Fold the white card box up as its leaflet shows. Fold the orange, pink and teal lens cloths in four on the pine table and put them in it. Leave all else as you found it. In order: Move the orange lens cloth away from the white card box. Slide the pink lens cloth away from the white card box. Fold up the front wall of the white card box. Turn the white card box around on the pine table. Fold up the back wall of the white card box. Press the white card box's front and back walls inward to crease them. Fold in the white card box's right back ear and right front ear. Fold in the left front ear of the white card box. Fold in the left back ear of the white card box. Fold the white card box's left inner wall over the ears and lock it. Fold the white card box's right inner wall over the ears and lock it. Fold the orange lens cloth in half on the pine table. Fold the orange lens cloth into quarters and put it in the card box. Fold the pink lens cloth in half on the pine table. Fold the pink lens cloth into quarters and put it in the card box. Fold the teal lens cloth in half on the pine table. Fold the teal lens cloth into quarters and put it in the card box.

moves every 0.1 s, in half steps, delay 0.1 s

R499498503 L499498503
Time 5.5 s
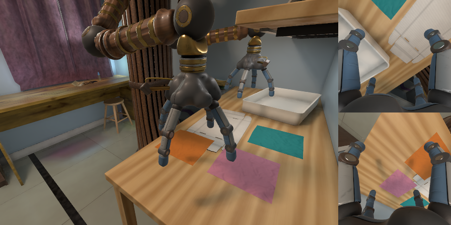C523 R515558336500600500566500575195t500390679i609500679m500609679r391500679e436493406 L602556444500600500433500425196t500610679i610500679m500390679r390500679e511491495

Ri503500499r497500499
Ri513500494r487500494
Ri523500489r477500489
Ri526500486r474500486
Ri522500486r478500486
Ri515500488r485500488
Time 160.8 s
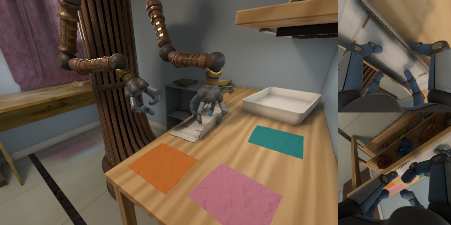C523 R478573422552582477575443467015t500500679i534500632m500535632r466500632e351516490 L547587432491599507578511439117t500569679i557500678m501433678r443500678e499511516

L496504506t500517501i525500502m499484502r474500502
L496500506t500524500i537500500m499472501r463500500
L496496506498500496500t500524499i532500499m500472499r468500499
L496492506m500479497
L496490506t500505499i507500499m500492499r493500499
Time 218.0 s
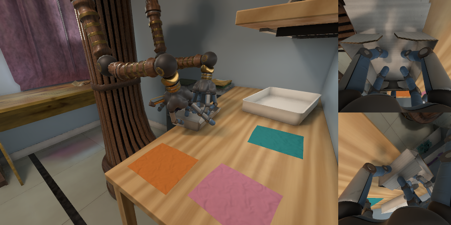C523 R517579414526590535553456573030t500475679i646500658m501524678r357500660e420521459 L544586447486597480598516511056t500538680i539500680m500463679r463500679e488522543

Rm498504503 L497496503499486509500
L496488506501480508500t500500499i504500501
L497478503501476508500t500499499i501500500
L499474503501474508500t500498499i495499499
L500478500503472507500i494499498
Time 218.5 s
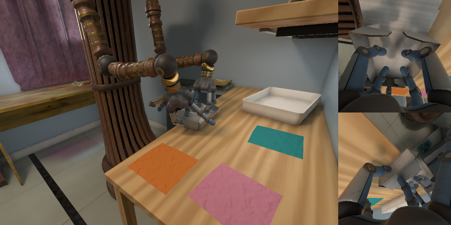C523 R517579414526590535553456573030t500475679i646500658m501524678r357500660e420521459 L543582448483596478593523530057t500539679i544501681m500463679r463500679e488522543

L500480500506470508500i494499498
Rm497505503 L498480501504470509500
L499482503504470509500
L498484505504470509500
L497484503503470507500
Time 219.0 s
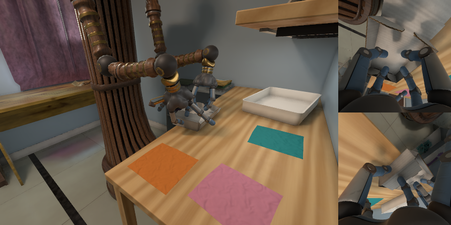C523 R517579414526590535553456573030t500475679i646500658m500524678r357500660e420521459 L543577448482596477578528556056t500538679i538500679m500463679r463500679e488522543

L495488504503470507500
L495492504503474507500
L497494503503476507500
L497496503503478507500
Rm497506504 L497498503502484506500
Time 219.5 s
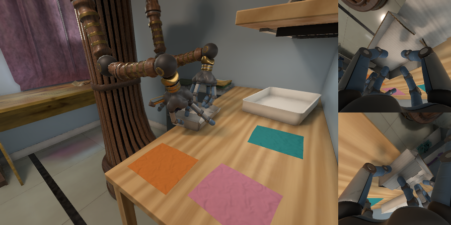C523 R517579414526590535553456573030t500475679i646500658m500524678r357500660e420521459 L542575449481595476559530574056t500538679i538500679m500463679r463500679e488522544

L499498503501492502500
hold
hold
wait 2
Li509500500m500507501r491500500
Li516500503r485500503
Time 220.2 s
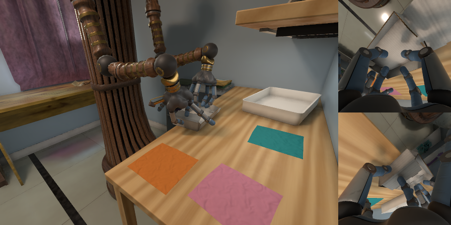C523 R517579414526590535553456573030t500475679i646500658m500524679r357500660e420521459 L542575449481595476557531577055t500538679i539500679m500463679r461500679e488522544

Rm496507503 Li517500504m500507501r483500504
Li517500503m500507500r483500503
Li518500502m500508500r482500502
Li518500501m500509499r482500501
Li518500500m500508498r482500500
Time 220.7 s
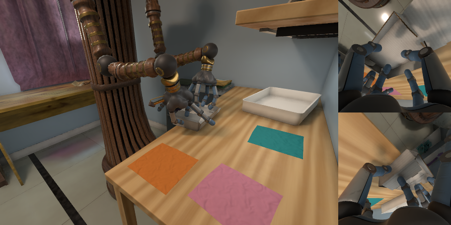C523 R517579414526590535553456573030t500475679i646500658m500525679r357500660e420521459 L542575449481595476557531577043t500538679i567500683m500475680r434500683e488522544

Li518500500r482500500
Li518500498r482500498
Li518500498r482500498
Li518500497r482500497
Li514500497r485500497
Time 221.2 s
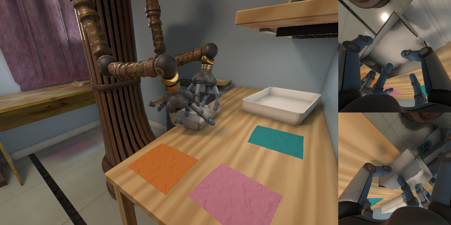C523 R517579414526590535553456573030t500475679i646500658m500525679r357500660e420521459 L542575449481595476557531577038t500538679i594500681m500480679r407500682e488522544

Li512500497r488500497
Rm496507503 L499504503i509500498r490500498
L498508501
L498510501i505500499r494500499
L500510500i505500499r494500499
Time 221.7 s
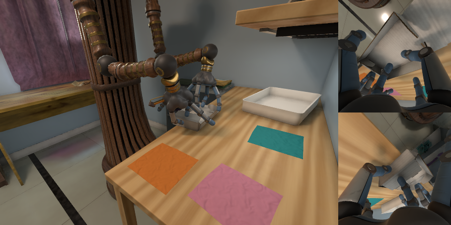C523 R517579414526590535553456573031t500475679i646500658m500525679r357500660e420521459 L542577449481595476557531577038t500538679i608500678m500480679r392500678e487523544

L499510503i505500499
L499510503
L499512503
L498512501
L498510501
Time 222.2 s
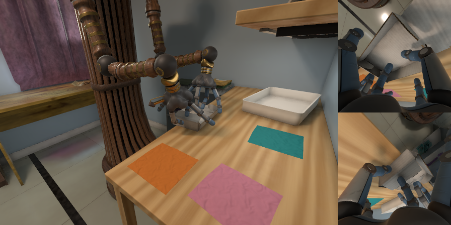C523 R517579414526590535553456573031t500475679i646500658m500525679r357500660e420521459 L542580449481595476557531577038t500538679i613500677m500480679r387500678e487523545

L500510500
L501510502
L499510503
Rm496506503 L498510501
L498510501
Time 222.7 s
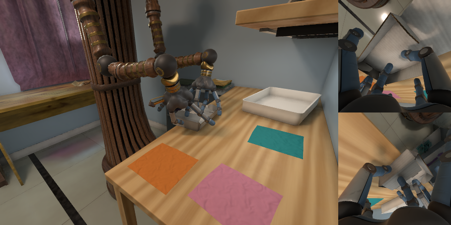C523 R517579414526590535553456573031t500475679i646500658m500525679r357500660e420521459 L542583449481595476557531577038t500538679i613500677m500480679r387500678e487523545

L498510501
L499510503
L501510502
L500506500
hold
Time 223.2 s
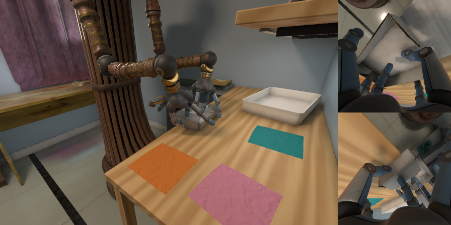C523 R517579414526590535553456573031t500475679i646500658m500525679r357500660e420521459 L542586449481595476557531577038t500538679i613500677m500480679r387500678e487523545

hold
L499500503
hold
Rm497505503
L498502501
Rm498504503 L498508501
L498510501
